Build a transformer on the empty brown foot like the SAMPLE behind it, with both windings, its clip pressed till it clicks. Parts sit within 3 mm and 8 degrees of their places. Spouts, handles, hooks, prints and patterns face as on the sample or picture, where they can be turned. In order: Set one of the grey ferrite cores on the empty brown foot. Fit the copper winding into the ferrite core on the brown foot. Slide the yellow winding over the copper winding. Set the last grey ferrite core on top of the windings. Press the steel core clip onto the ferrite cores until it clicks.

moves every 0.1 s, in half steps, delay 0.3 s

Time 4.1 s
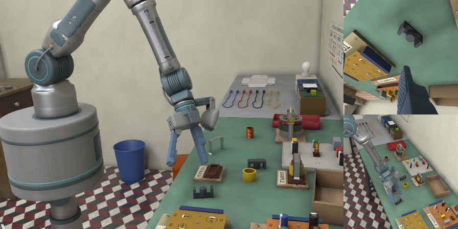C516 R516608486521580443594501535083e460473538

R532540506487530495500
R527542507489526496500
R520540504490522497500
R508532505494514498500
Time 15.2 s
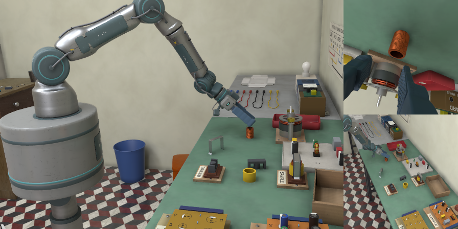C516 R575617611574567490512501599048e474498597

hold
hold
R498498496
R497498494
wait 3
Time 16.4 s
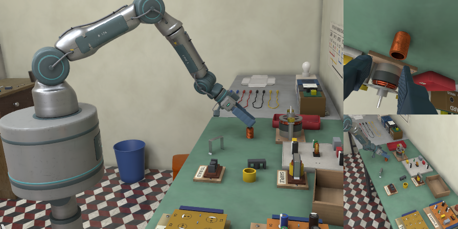C516 R575618611574567490512500599048e474499597

R498516498
R498506498
hold
hold
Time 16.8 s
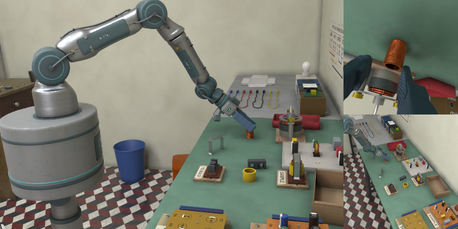C516 R576623611574567490512501599048e476503598

R498496498500500500471
hold
hold
hold
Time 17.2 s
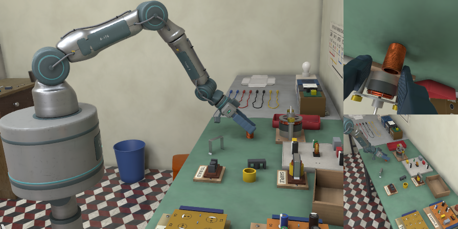C516 R576624611574567490512501599048e476504598

hold
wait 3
R495488493
R490476483
R477464460
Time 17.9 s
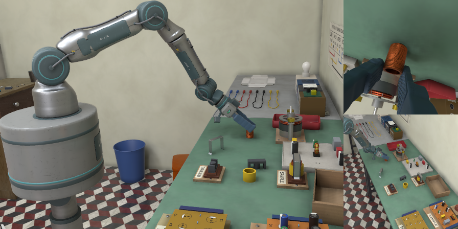C516 R576624611574567490512501599029e476504598

R464460436
R454462417
R449466407
R446470404
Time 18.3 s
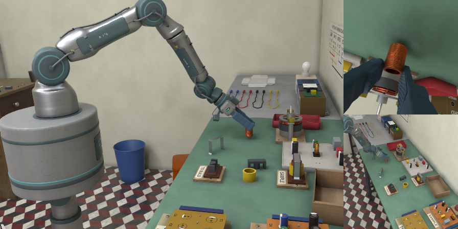C516 R573619606574567491512501599029e474495593

R446474402500502500500
R446478402
R446478402500502500500
R446480404
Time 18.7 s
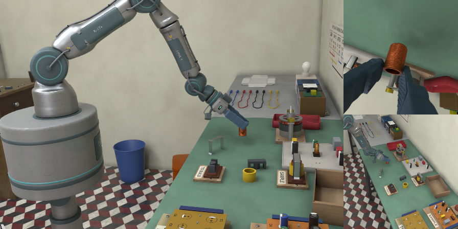C516 R562612586574567491512500599029e471484581

R446482404
R445484402500502500500
R445486402
R445488402500502500500
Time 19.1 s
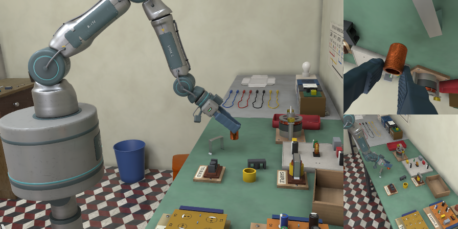C516 R550608565574567490513500599029e467477567

R445490404
R448494410
R453498420500502500500
R463506438
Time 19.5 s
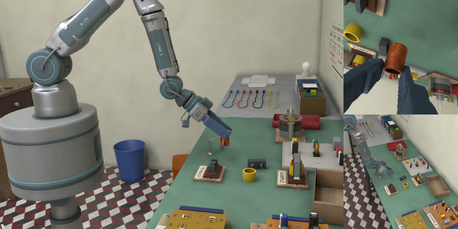C516 R539606544574567490513500599029e462472552

R474512457
R487516480
R495516495
R498510500
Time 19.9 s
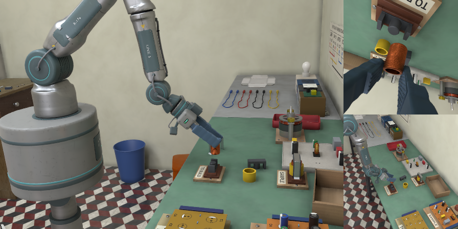C516 R530607528574567490514500599029e460473540

hold
hold
R496496503
hold
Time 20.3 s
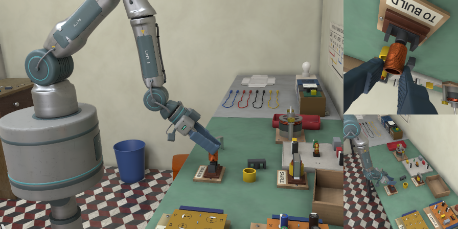C516 R529610526574567489514500599029e462475539

R497502505
R495508505
R494508503
R496506501
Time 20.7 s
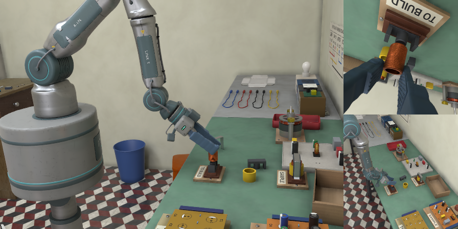C516 R529610526574567489514500599029e462475539

R496504501
R498504502
hold
R498498502
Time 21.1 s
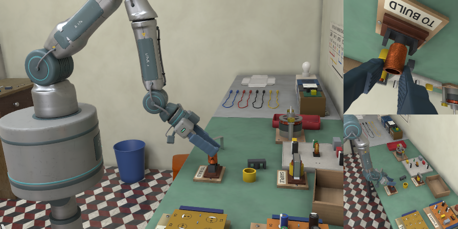C516 R528613526574567489514500599029e463477539

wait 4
R497496505
hold
hold
R498498502
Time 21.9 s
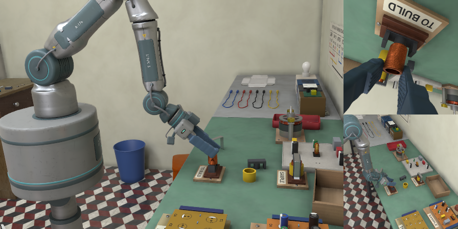C516 R528613526574567489514500599029e464477539

hold
hold
R498500502
R498506502
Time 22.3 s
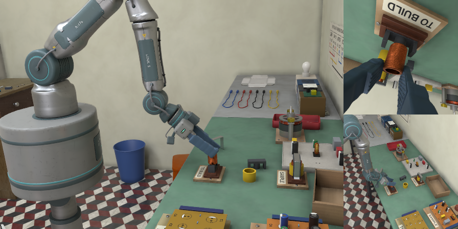C516 R528613526574567489514500599029e464477539

R498512500
R498516500
R498516500
R496510503
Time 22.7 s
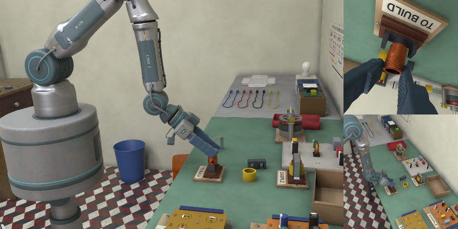C516 R528614526574567489514500599029e465479539

R496504503
hold
hold
R498498500500500500511
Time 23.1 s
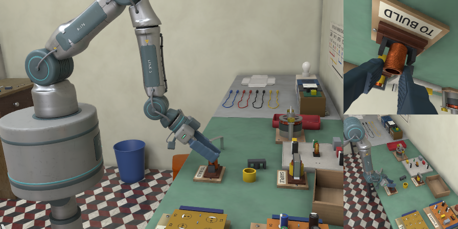C516 R529618526574567489514500599029e467481538

hold
hold
hold
hold
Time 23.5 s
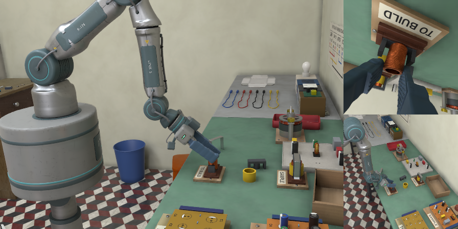C516 R529618526574567489514500599034e467481538

hold
R499496504
R499496506
hold
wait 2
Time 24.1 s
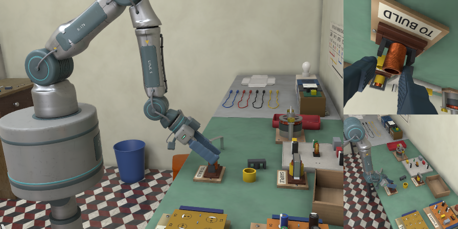C516 R529618527574567489514500599041e467481538

R498486502
R498474502
R496464503
R500458500500502500500
R513466494500510500500
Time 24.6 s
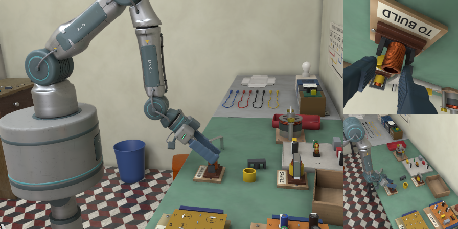C516 R529616527574567489514500599041e465479539

R526480488500522500519
R538492483500530500500
R541498480498534500500
R541502477498534501500
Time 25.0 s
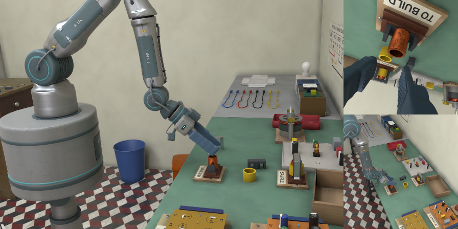C516 R531609526573567486520500598041e462474543

R541502479500534500500
R541504478500536500500
R541506479498536501500
R540510481498536501500
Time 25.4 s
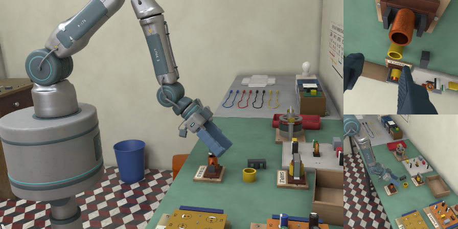C516 R540610521567567468543500590060e466478549

R540510480498536501500
R538512480500534500500
R536514480500534500500
R529520484499530499500
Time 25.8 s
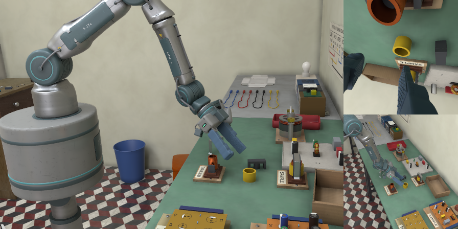C516 R550612517556567452565500576060e472485554

R523524488498524499500
R510522493500514500500
R501514498
R497506501
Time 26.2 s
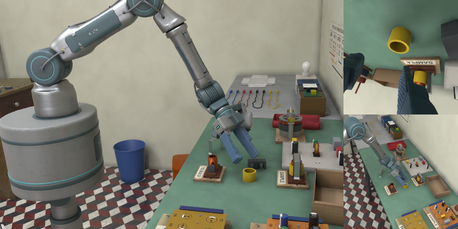C516 R558616513543567440581500559060e478495556

hold
hold
hold
R496504502
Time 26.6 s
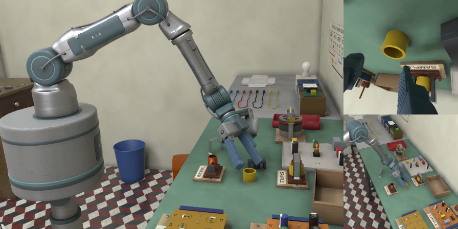C516 R559620512541568439583500555060e480497557

R495514504
R498522503
R498526503
R497522501
R497516501
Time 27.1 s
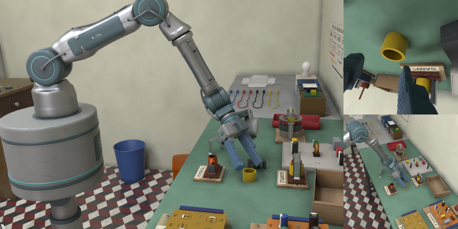C516 R559622512541568439583500555060e481500557

hold
hold
hold
R496496502500500500470
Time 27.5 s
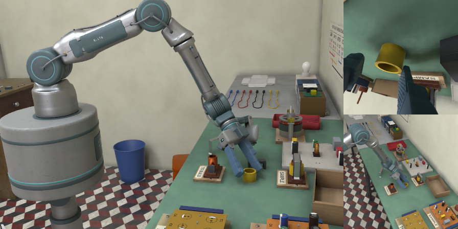C516 R559627512541568439583500555060e482503556

hold
hold
hold
hold
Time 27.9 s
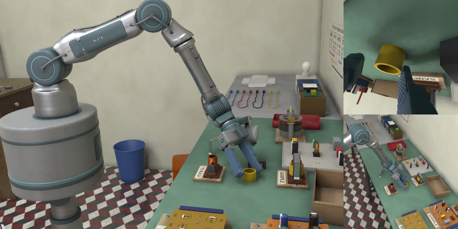C516 R559627512541568439583500555054e482503557

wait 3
R496488502
R495476504500502500500
R486458507500506500500
R472444513500508500500
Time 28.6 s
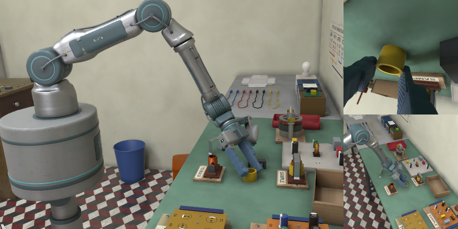C516 R559627512540568439583500555040e482502557

R452434519498510499500
R436434523498512499500
R424444526500512500500
R421454526499510502500
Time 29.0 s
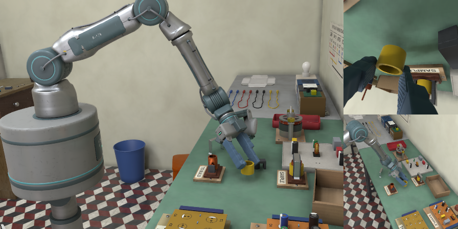C516 R555617514538568437585500552040e477492559

R427468522499508502500
R438480519499506502500
R452494514
R469504509500504500500
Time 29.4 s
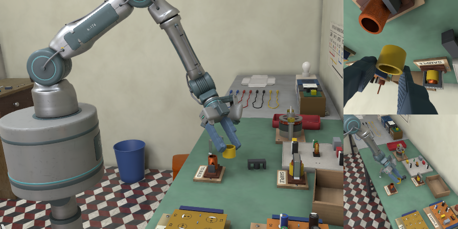C516 R539606520534567434589500546040e469480564

R484510505
R493512501
R497508501
hold
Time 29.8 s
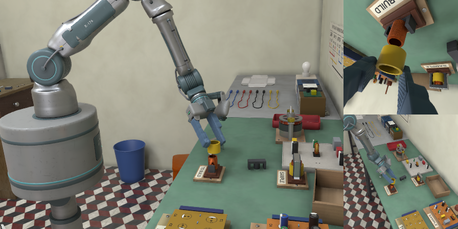C516 R531606522532567433590500543040e468478565

hold
hold
R496502500
R496508500
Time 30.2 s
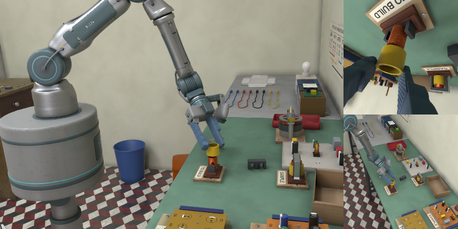C516 R531608522532567433590500543040e469479565

R496510500
R497506501
R497502501
R497502501
hold
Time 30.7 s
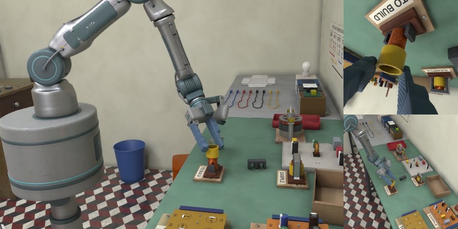C516 R530610522532567433590500543040e470480565

hold
R497498501
hold
hold
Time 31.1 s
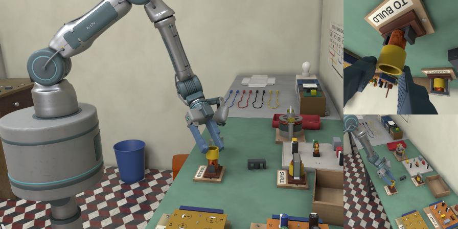C516 R530611522532567433590500543040e470481565

hold
R497504501
R498510499
R500518500
R500526500
R497528501
R496528500
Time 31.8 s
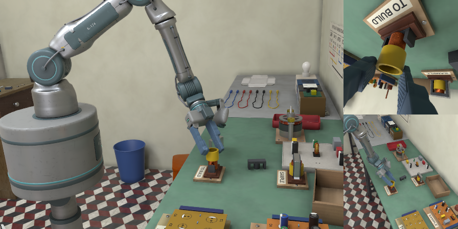C516 R530613522531567433590500543040e472483565

R497520501
R497514501
R497506501
hold
